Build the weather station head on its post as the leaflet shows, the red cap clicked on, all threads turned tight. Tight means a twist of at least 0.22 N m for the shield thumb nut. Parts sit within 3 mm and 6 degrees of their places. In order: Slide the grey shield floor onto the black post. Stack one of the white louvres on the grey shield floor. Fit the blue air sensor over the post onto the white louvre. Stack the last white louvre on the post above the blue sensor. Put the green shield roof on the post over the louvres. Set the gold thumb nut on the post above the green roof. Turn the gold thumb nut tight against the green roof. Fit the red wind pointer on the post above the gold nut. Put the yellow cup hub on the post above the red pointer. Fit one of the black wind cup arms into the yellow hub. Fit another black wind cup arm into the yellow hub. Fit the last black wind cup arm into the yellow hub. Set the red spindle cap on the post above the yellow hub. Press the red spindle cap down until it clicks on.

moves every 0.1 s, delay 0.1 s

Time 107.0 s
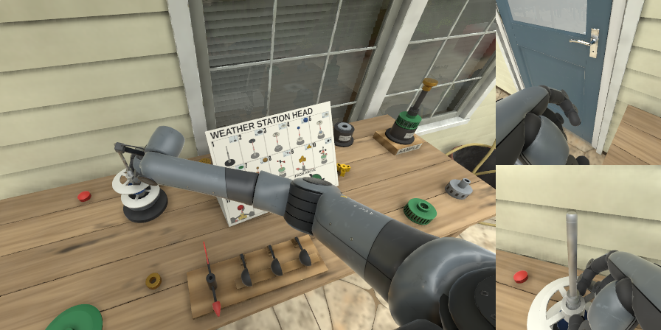C545 R416626367449583475467508594013t518526608i526565610m506545564r487542557e530588314 L318579264527582550593491465024t517482607i526426609m506457575r487460567e390569173 E483544

R501509500t501505498m500500499r500501499
R501506499
R501505499t501506498
R501504500t501507497i499490495
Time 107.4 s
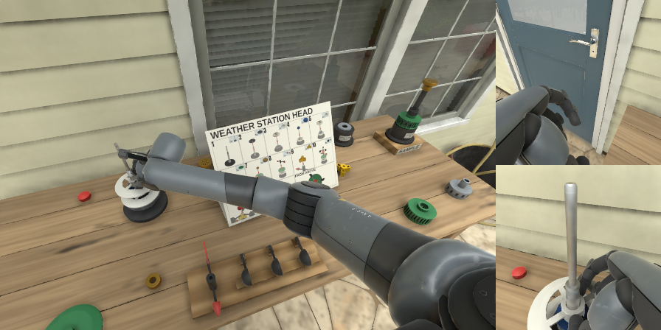C545 R416629367449583476467507594013t518526608i526565610m506545563r486543556e530589313 L318579264527582550593491465024t517482607i526426609m506457575r487460567e390569173 E483544

Rt501508497
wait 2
E504500
E522500
E552500
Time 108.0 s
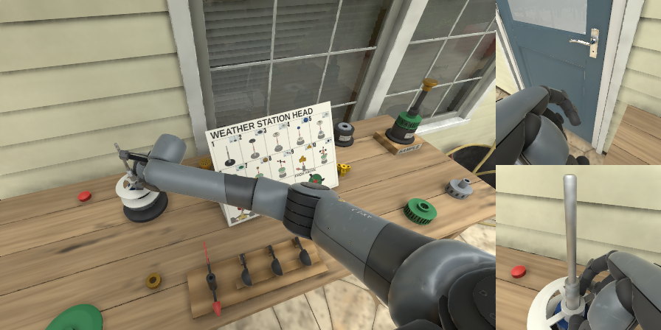C545 R416631367449583476467508594013t518526608i526565610m506545563r486543556e530589313 L318579264527582550593491465024t517482607i526426609m506457575r487460567e390569173 E483544

E586500
E615499
E631499
E632499
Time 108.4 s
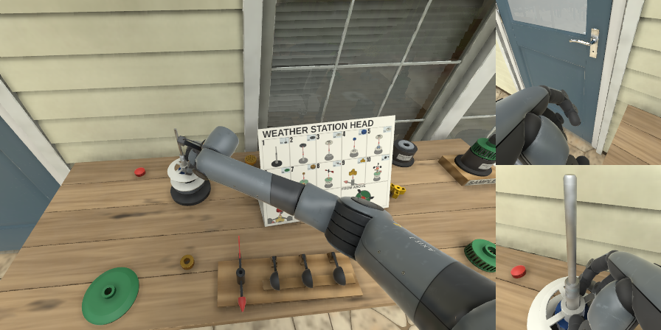C544 R461631386444583492497508600013t518526608i526565610m506545563r486543556e553589300 L337579317541582539578491438024t517482607i526426609m506457575r487460567e378569209 E501544

E617499
E589500
R500500499 E553500
hold
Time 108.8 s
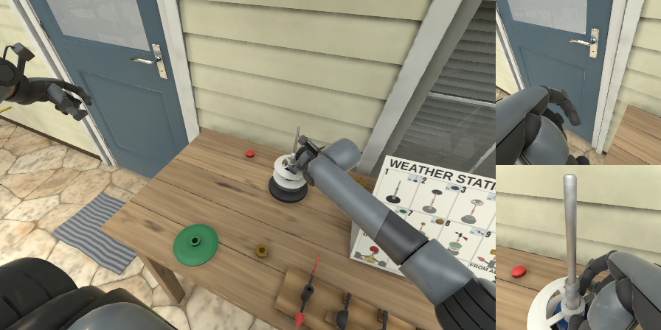C544 R545631385448583521547508588013t518526608i526565610m506545563r486543556e581590264 L402579387555582514537491408024t517482607i526426609m506457575r487460567e384569272 E531544

hold
hold
hold
hold
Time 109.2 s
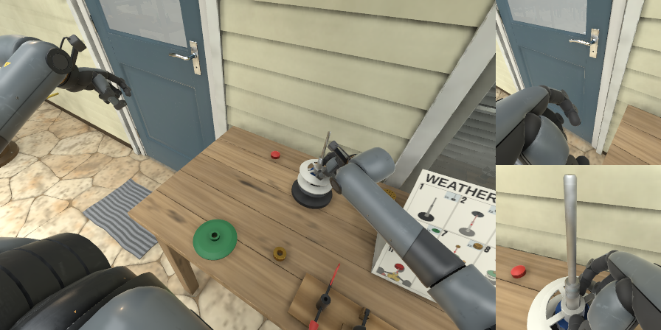C544 R558631380450583525554508584013t518526608i526565610m506545563r486543556e584590257 L417579395556582509529491405024t517482607i526426609m506457575r487460567e388569282 E536544

hold
Rt500506498i499492497
Rt500502499i500498499
Rt500499500i500501500
Rt500498500i500502500
Rt500497500i500502500
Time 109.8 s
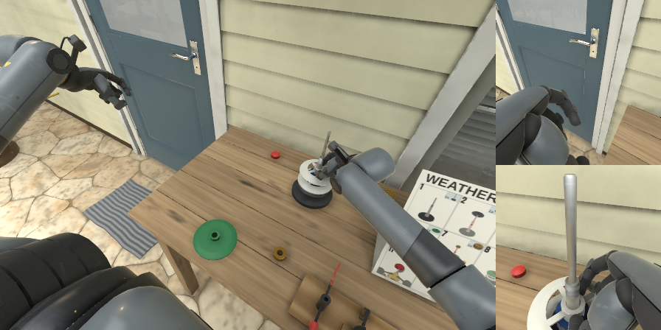C544 R558631380450583525554508584013t518526608i526566610m506545563r486543556e584590257 L417579395556582509529491405024t517482607i526426609m506457575r487460567e388569282 E536544

Rt500497500i500503500
R500499500t500494501i501507500m500499502r500499502
Rt500491501i501510499m500500506r500498506
Rt500493500m500500506r500497506
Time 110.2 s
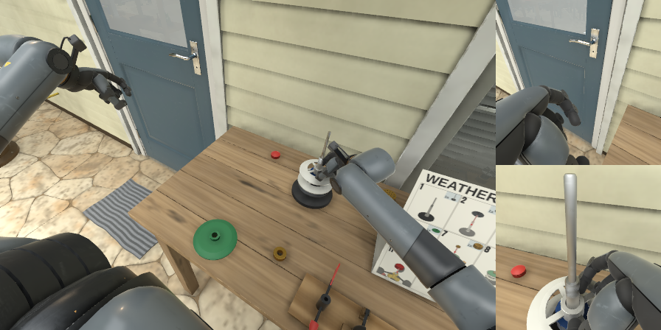C544 R558631380450583525554508584021t518521608i526571610m506544564r486543557e584590257 L417579395556582509529491405024t517482607i526426609m506457575r487460567e388569282 E536544

Rm500500506r500498507
Rt499498499m500500506r500499505
hold
Rm500500504r500500502
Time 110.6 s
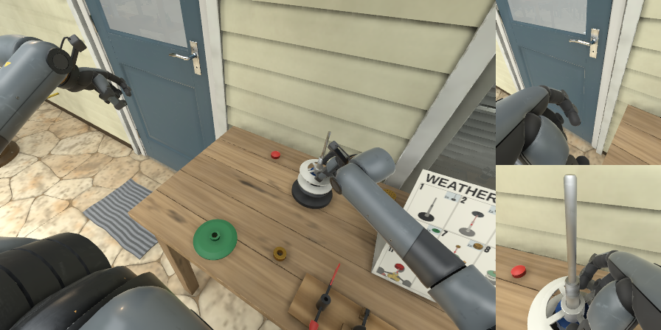C544 R558631380450583525554507584028t518516608i527577609m506544571r487540565e584590257 L417579395556582509529491405024t517482607i526426609m506457575r487460567e388569282 E536544

Ri500502501
Rt500498500
R500499500
R501497499
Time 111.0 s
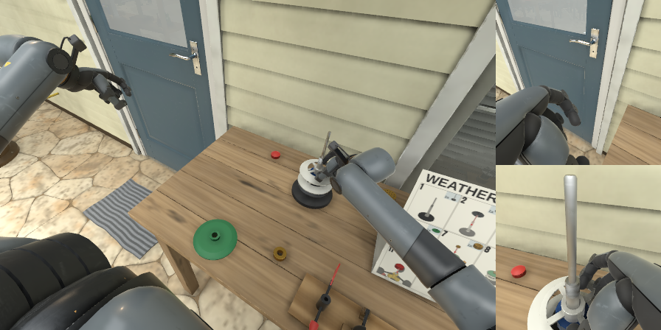C544 R558631380450583525554507584028t517516608i527576609m506544575r487540566e584590257 L417579395556582509529491405024t517482607i526426609m506457575r487460567e388569282 E536544

R504488497i500503501
R509480494t499497500
R517477487t500499500i500500499
R522481482i500499499
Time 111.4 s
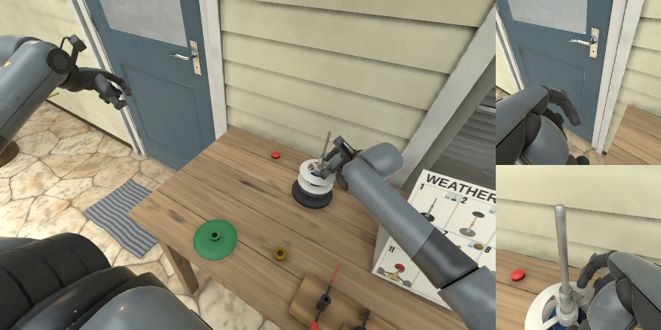C544 R561625378450583526554507584031t517514608i527579610m506544575r487540566e587589256 L417579395556582509529491405024t517482607i526426609m506457575r487460567e388569282 E536544

R520485479500499501500t500501500
R511488478500497501500
R499491478500496500500e515501483
R487496478499497500500e510503485
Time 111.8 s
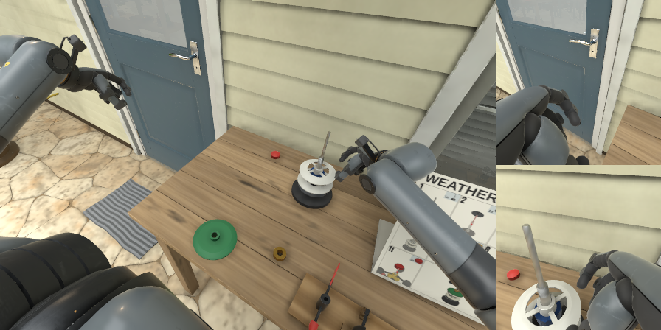C544 R567618369449582525552507585030t517515608i527578609m506544575r487540566e595590248 L417579395556582509529491405024t517482607i526426609m506457575r487460567e388569282 E536544

R473500479499497500500
R463504479500497500500
R455506480500496500500
R451509480499496500500
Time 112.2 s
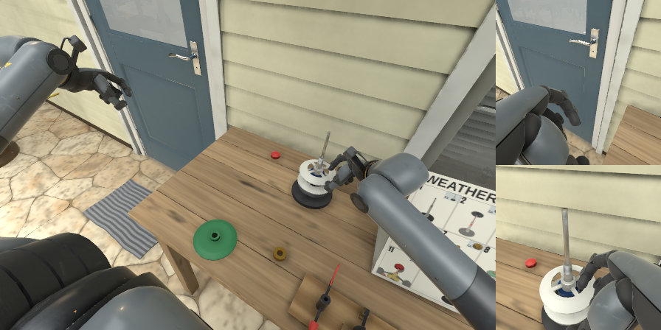C544 R555619360448583522549507587030t517515608i527578609m506544575r487540566e597593242 L417579395556582509529491405024t517482607i526426609m506457575r487460567e388569282 E536544

R449510482500495500500
R449513483500494500500e487511501
R449515484500494500500e487510503
R450517485499493500500
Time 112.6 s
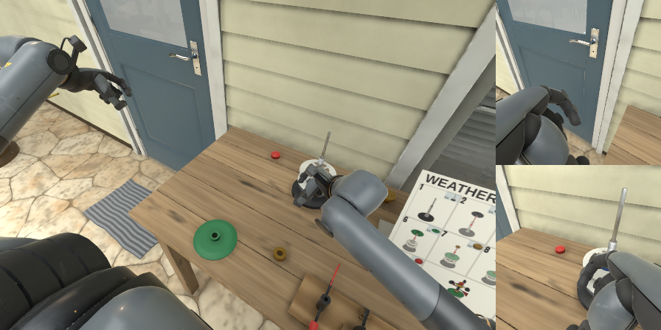C544 R533624352447583518542507590030t517515608i527578609m506544575r487540566e592599241 L417579395556582509529491405024t517482607i526426609m506457575r487460567e388569282 E536544

R450518485499491500500
R451519486500490500500
R450519487500489500500
R450519487500488500500
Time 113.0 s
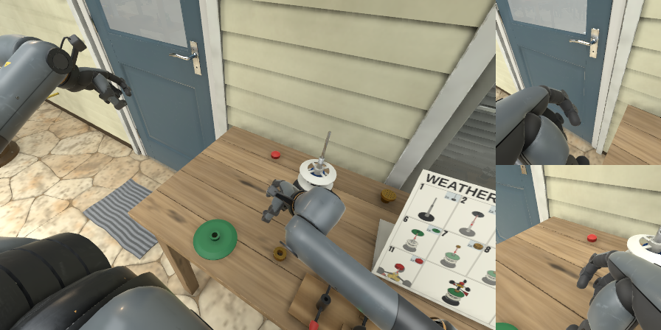C544 R511632346445583511530507595030t517515608i527578609m506544575r487540566e584603243 L417579395556582509529491405024t517482607i526426609m506457575r487460567e388569282 E536544

R452518488500486500500e484501510
R456519489500485500500e486498512
R463523491500485501500e487497510
R472526493500487500500
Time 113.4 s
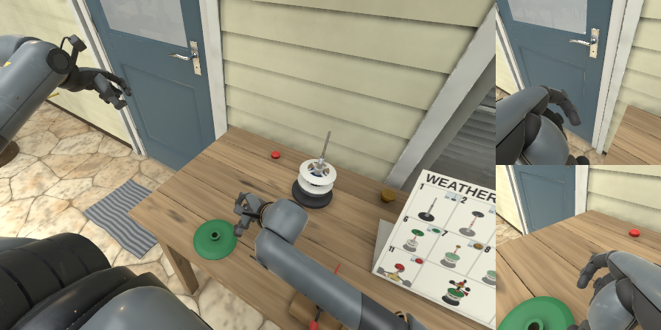C544 R492639341445583500512507599030t517515608i527578609m506544575r487540566e577604248 L417579395556582509529491405024t517482607i526426609m506457575r487460567e388569282 E536544

R483524496500491500500
R492519498500495500500
R498511499
hold
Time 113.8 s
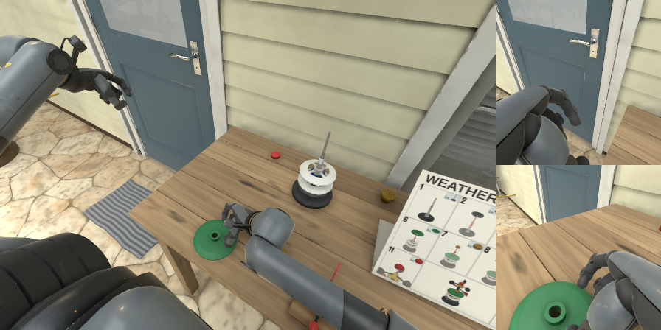C544 R484650338445583492497508600030t517515608i527578609m506544575r487540566e572605250 L417579395556582509529491405024t517482607i526426609m506457575r487460567e388569282 E536544

hold
R499500500
R493503499t500501500i500499500
R486508498t501504499i500496499m500500499r500500499
R485512498t500501500i500499500m500499500r500500501
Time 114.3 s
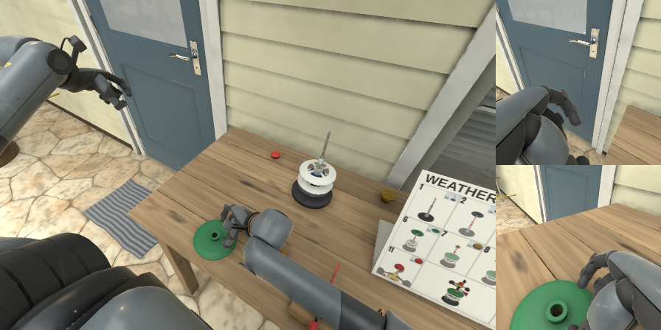C544 R482651338445583492497507600029t517515608i527578609m506544575r487540566e570605250 L417579395556582509529491405024t517482607i526426609m506457575r487460567e388569282 E536544

R487513499t500504499i499496499m500500499r500500499
R493513499t499500500i500500501m500500501r500500501
R497510499t500503500i500497500m500500499r500500499
R499505500t500499500i500501501m500500501r500500501
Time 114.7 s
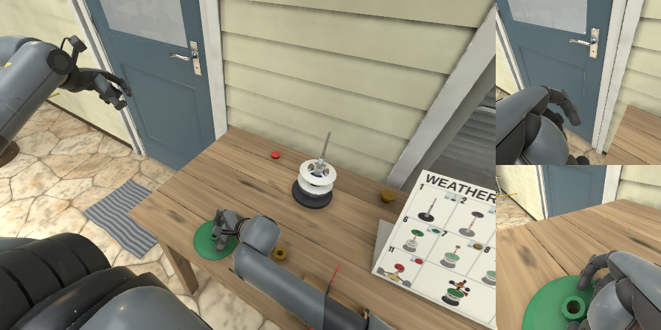C544 R477656338445583492497508600024t517518607i527574608m506544574r487540566e565607250 L417579395556582509529491405024t517482607i526426609m506457575r487460567e388569282 E536544

R499503499499500501500
hold
hold
R500502500t500502500i500497500
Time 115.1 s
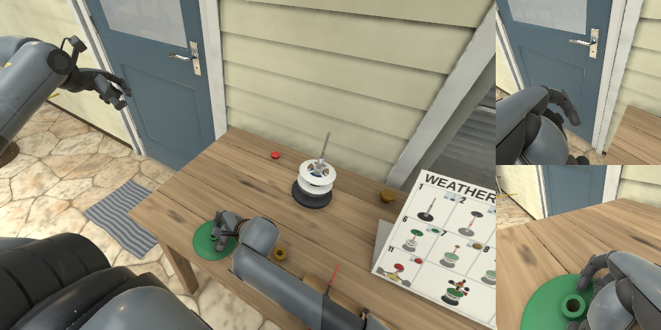C544 R476657338445583492497508600025t517517607i527575609m506544575r487540566e565607250 L417579395556582509529491405024t517482607i526426609m506457575r487460567e388569282 E536544

R500500500t500505500i499495500
hold
Ri500495500
Rt500502500i500495500
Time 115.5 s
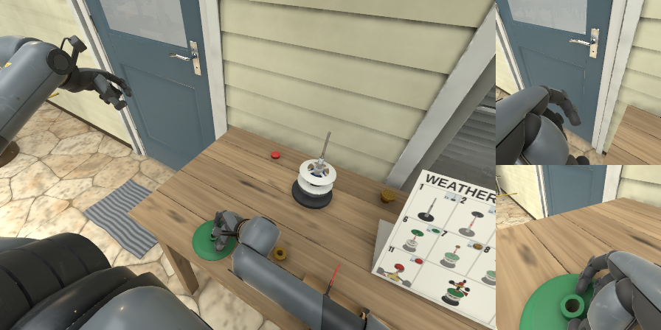C544 R476657338445583492497508600019t517521607i526570609m506544575r487540567e565607250 L417579395556582509529491405024t517482607i526426609m506457575r487460567e388569282 E536544

R500500499500500500500t500502500i500495500
Rt500502500i500495500
R500500500t500503500i500495500
Rt500503500i500495500
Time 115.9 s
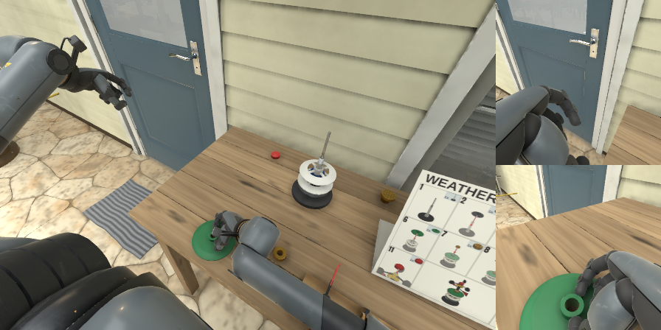C544 R476657338445583492497508600013t518524607i526565609m506544575r487540567e565607250 L417579395556582509529491405024t517482607i526426609m506457575r487460567e388569282 E536544

R500499500t499500500i500499499
R500497500t500503499i500496498m500500498r500500499
R500494500t501507498i500493496m500500497r500500497
R500490500t501506498
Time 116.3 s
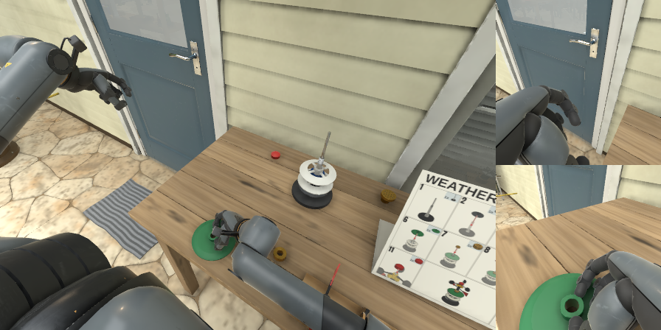C544 R476656338445583492497508600013t517524608i525564609m506544575r487540567e565607250 L417579395556582509529491405024t517482607i526426609m506457575r487460567e388569282 E536544

R501487500t501503498i500496498m500500497r500500497
R503479500m500500497r500500497e509494504
R507472501500501500500m500500497r500500497e512492505
R515465505500503500500m500500497r500500497e516491504
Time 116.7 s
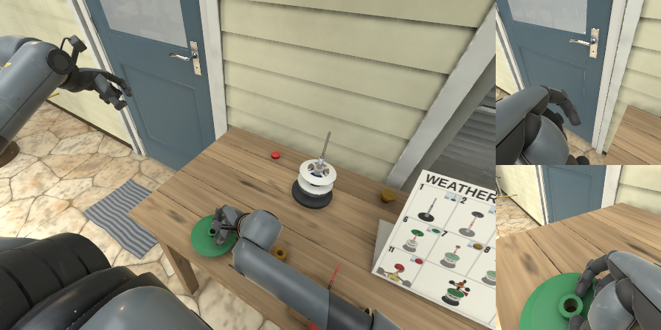C544 R477648338445583492497508600011t517526608i525564609m506544571r487540563e567606251 L417579395556582509529491405024t517482607i526426609m506457575r487460567e388569282 E536544

R523461508500503500500
R530461512500502500500t501503498i500494497m500500497r500500497
R534463515t501504498i499493497m500500497
R536464517500501500500t501505498i499492496m500500497r500501498
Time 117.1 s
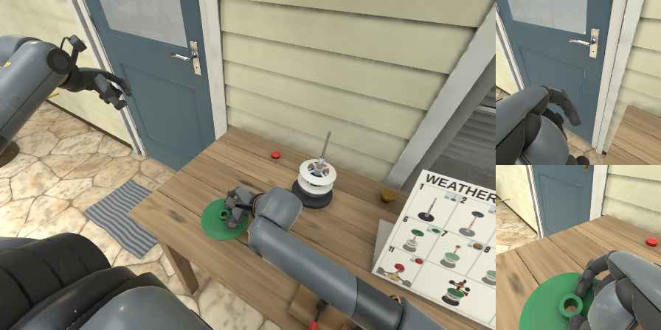C544 R488632342445583494501508600011t517526608i526564609m506544567r487540559e575601252 L417579395556582509529491405024t517482607i526426609m506457575r487460567e388569282 E536544

R537465519500502500500m500500497r500501498
R536465520500502500500t502507497i499491495m500501498
R535465520499503500500i499490495r500501499e516478508
R536465520499504500500t502509496i499488495m500501499r500502499e515477507
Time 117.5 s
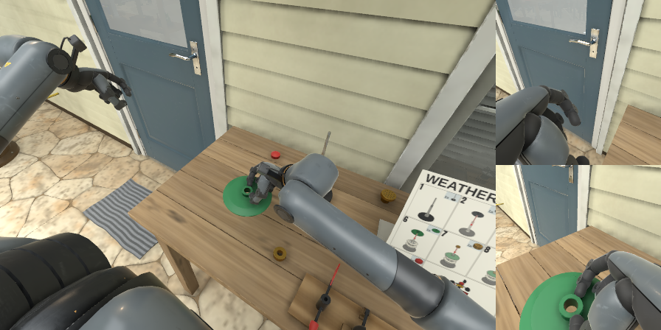C544 R504617350444583496504508600011t517526608i525564609m506545564r487541557e583593255 L417579395556582509529491405024t517482607i526426609m506457575r487460567e388569282 E536544

R536465520500505500500t502508497i499490496
R535465520500506500500t502505498i499493497
R536465519500507500500t502504498
R537466519500509500500
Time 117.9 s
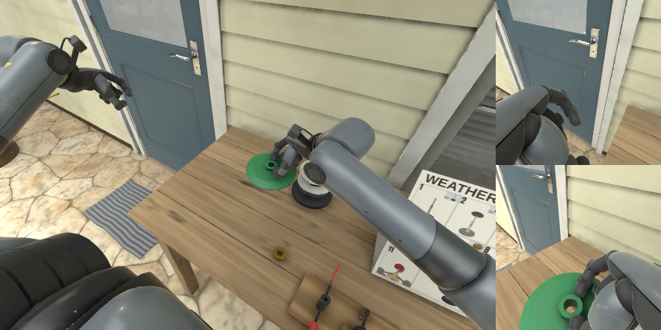C544 R517604358444583499511508599012t516526608i525564610m506545563r486543556e588584258 L417579395556582509529491405024t517482607i526426609m506457575r487460567e388569282 E536544

R538468519500511500500m500500501r500500501
R539470519500511500500
R540471520501511499500
R540473521501511499500t502505497i499492496
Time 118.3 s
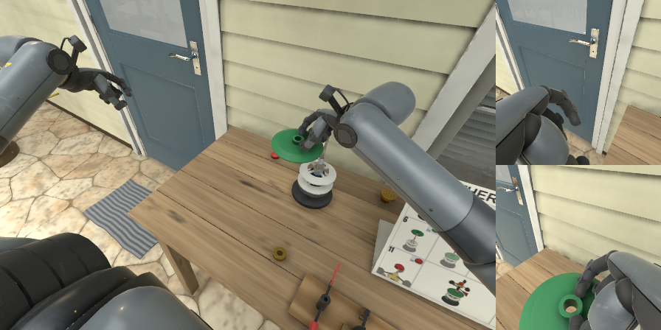C544 R534590366444583507525509596012t517526608i525564610m506545564r486543557e591577260 L417579395556582509529491405024t517482607i526426609m506457575r487460567e388569282 E536544

R538477521500510500500t502506497m500500499e502479507
R532484520500509500500t502507496i499491495r500500499
R527492517500508500500t502506497i499491496
R521503513500507500500i499492496
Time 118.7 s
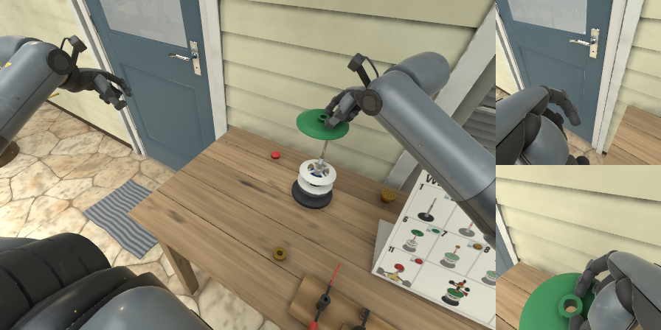C544 R551580377446583516540509591012t517526608i525564610m506545563r486543557e592568263 L417579395556582509529491405024t517482607i526426609m506457575r487460567e388569282 E536544

R516512511501506500500t502504498i499494497
R509518506501504500500m500500501
R504518502r500500501
R500512500
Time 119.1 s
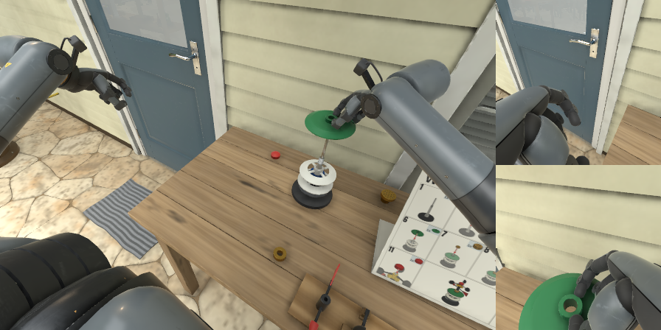C544 R557585381447583520547509588012t517526608i525564610m506545564r486543556e591569263 L417579395556582509529491405024t517482607i526426609m506457575r487460567e388569282 E536544

hold
hold
hold
hold
R503502499499501500500
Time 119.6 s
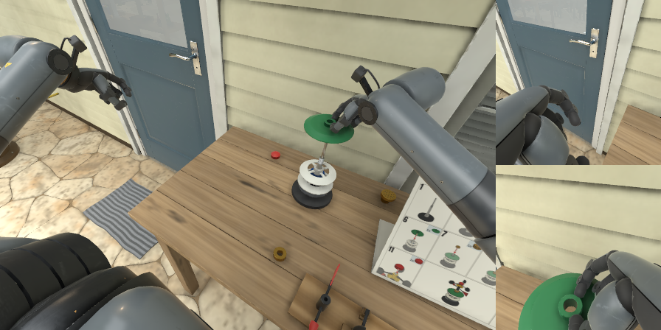C544 R557587381448583520547508588012t517526608i525564610m506545564r486543557e591571263 L417579395556582509529491405024t517482607i526426609m506457575r487460567e388569282 E536544

R505505499498501501500
R505509499498500501500
R502513499
R500522500
